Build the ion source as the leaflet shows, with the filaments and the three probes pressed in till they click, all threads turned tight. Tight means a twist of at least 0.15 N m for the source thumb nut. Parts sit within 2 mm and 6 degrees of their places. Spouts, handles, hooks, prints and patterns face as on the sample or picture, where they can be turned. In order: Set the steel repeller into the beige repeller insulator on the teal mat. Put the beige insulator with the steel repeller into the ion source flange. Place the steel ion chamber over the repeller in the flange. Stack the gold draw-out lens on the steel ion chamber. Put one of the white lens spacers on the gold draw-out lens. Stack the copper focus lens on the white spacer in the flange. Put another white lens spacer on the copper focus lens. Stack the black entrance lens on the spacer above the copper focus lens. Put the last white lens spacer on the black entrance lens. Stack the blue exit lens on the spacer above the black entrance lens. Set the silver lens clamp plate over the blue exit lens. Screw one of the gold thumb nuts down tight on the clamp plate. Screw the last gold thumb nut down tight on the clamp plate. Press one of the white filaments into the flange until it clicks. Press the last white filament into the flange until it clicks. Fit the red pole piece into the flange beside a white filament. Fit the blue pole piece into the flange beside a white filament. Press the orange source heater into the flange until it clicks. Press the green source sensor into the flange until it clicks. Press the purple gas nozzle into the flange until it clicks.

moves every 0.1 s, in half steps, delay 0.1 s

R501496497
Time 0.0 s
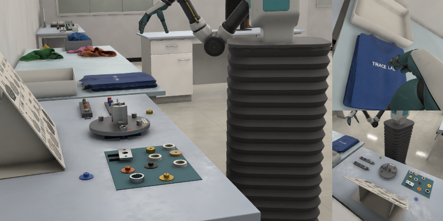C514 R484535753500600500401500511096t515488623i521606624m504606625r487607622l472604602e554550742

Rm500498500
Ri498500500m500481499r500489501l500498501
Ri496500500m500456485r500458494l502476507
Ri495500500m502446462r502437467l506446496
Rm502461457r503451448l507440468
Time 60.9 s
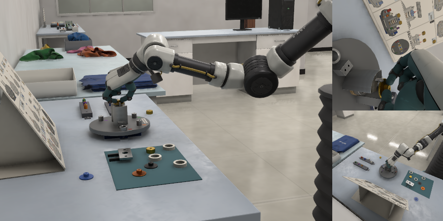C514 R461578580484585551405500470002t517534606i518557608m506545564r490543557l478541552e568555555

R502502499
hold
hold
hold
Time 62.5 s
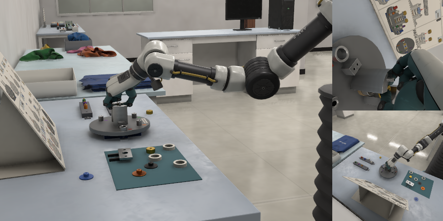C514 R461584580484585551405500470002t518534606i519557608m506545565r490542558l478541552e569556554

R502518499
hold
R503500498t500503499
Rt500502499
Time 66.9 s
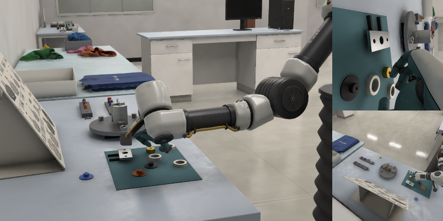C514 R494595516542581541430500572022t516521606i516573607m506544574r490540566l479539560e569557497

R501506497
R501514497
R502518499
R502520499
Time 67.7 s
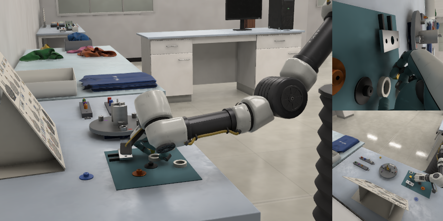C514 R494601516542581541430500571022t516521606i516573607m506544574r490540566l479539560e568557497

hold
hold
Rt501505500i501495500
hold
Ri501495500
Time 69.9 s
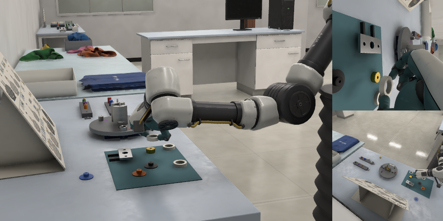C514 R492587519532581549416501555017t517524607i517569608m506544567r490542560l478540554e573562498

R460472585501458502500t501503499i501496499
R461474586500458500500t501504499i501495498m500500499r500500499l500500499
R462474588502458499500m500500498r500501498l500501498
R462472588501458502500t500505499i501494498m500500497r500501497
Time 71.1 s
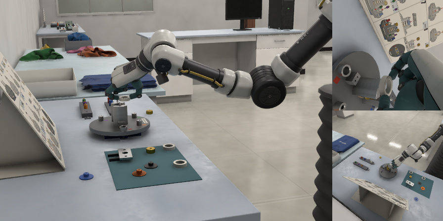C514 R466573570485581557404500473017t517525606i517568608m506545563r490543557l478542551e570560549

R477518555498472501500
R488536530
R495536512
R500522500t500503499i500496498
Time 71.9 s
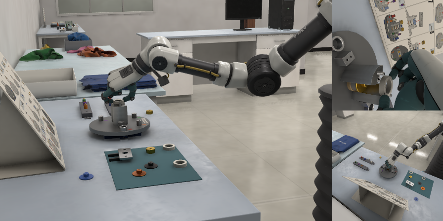C514 R460579582474581552410500456017t517525607i517569608m506544564r490542558l478541552e571555560

R503496498501498497500
R504498495
R504500495
R504502495499500498500
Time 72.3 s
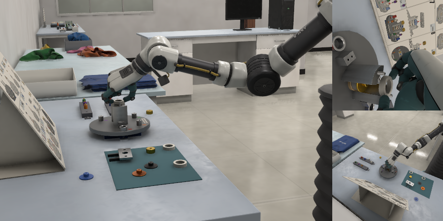C514 R461579582475581552411501455017t517524607i517569608m506544567r490541560l478540554e570555560

R503502498
R502502499
hold
hold
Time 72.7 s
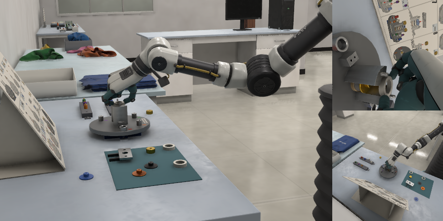C514 R461580581475582552411502455017t517524607i517569608m506544567r490541560l478540554e570555559

R503496498
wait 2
R502510499
R502524499
R503534498
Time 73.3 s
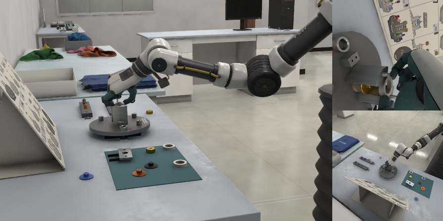C514 R461581581475582552411501455017t517524607i517569608m506544567r490541560l478540554e571555559

R503532498
R503524498
R502514499
R502504499
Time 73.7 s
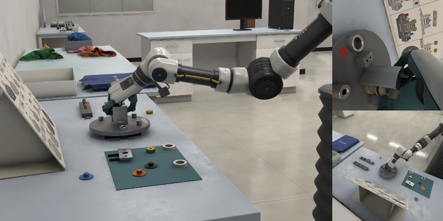C514 R461588581475582552411502455017t517524607i517569608m506544567r490541560l478540554e571557557

hold
hold
Rt499502499
Rt500501500i500499500
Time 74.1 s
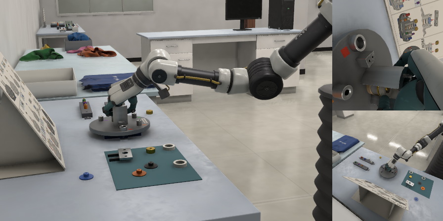C514 R461589581475582552411502455017t517524607i517569608m506544567r490541560l478540554e571557557

Rt500499500i500501500
Rt500497500i500503500
Rt500497500
hold
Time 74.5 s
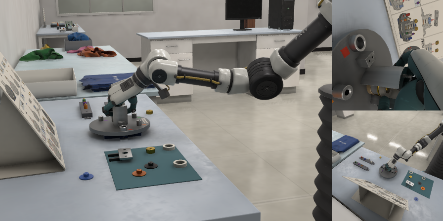C514 R461589581475582552411502455021t517522607i517571608m506544567r490541560l478540554e571557557

Rm500500503r500500502l500500502
Rm500499505l501499504
R503492498m500499505r500500502
R503478498m500500504r500500502l501499503
R502462499r500500502l500500502
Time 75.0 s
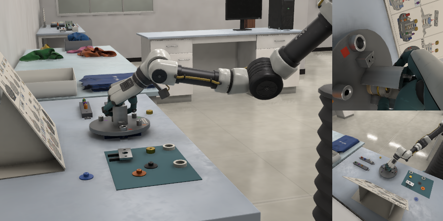C514 R461589581475582552411502455022t517521607i517572608m506543572r490541562l479539557e571557557

R502446499r500500502
R502438496500496500500r500500502l500500501
R507430491499484498500
R509432480498472497500r500499501
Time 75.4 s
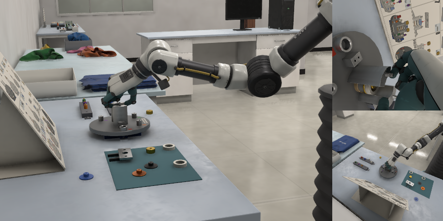C514 R461582581475582552411502455022t517521607i517572608m506544574r490541564l479539559e571555559

R516458453497464495500r500499501
R524492423497460495500
R530518401497458495500
R530522394497458495500
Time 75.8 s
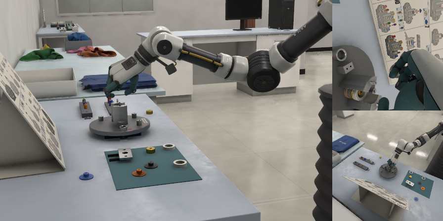C514 R462572575468583546421503439022t517521607i517572608m506544574r490540566l479539560e572553564

R532524393496458493500
R530524394496458493500
R531526396496458493500
R531526396497458495500
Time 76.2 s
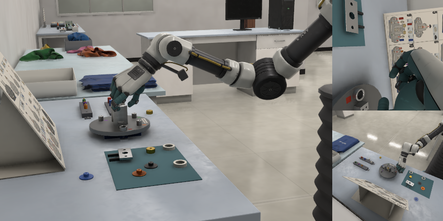C514 R468578552459585532444504418022t517521607i517572608m506544574r490540566l479539560e575558559

R530524394497458495500
R528524395496458493500
R528524395496458493500
R528524395496458493500
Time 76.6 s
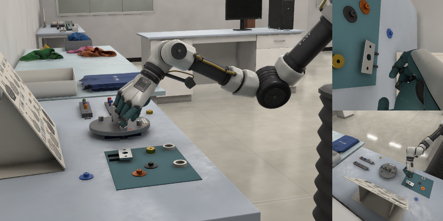C514 R473584532455587519469504405022t517521607i517572608m506544574r490540566l479539560e575563551

R528524395497458495500
R528524395497458495500
R527524398497458495500
R527524398496460493500
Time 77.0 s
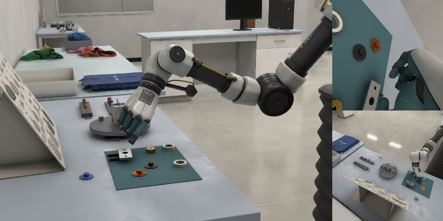C514 R478589511455589504497503400022t517521607i517572608m506544574r490540566l479539560e573565538

R525522406497464495500
R522518419497468495500
R514510450498480497500
hold
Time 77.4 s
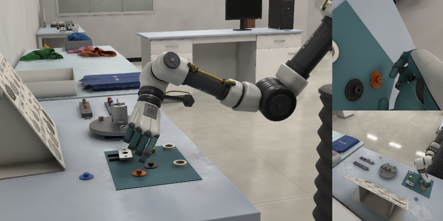C514 R483594492459591492522501402022t517521607i517572608m506544574r490540566l479539560e571565525

hold
hold
hold
hold
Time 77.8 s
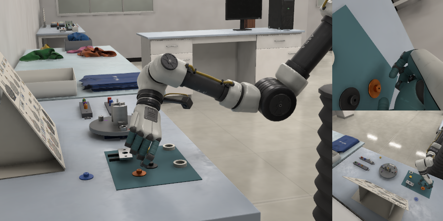C514 R483595490460591490525500403022t517521607i517572608m506544574r490540566l479539560e570565524

R501506497t500506499i500495500
R501514497
R501520497i500495500
R501518497t500502500i500495500
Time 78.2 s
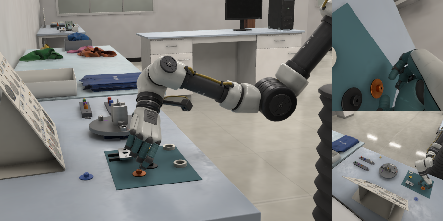C514 R483597490461591490525500403016t517525606i517569608m506544574r490540566l479539560e570565524

R502518499i500495500
R502516499t500502500
R502510499t500503500i500498500
Rt500504500
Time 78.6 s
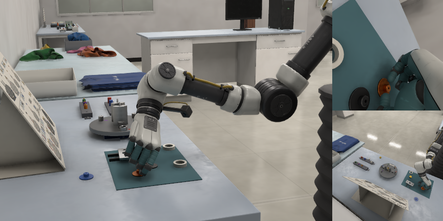C514 R483601490460591490525500403011t517527606i518563608m506544574r490540566l479539560e571565523

Rt500501499i500498499
Rt501503498i501495498m500500498r500500498l500500498
Rt501505498i501493497m500500497r500500497l501500497
Rm500500497r500500497
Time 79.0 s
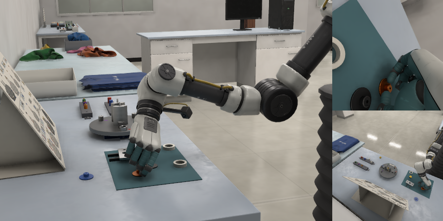C514 R483601490460591490525500403005t517532605i518560606m506544573r490540565l479539558e571565523

Rt500502502i500497502m500500502r500500502l500500502
Rt500499501i500501501l500500502
Rt500502499i500498499m500500501r500501500l500501500
Rt501503498i501497498m500500497r500500497l501500497
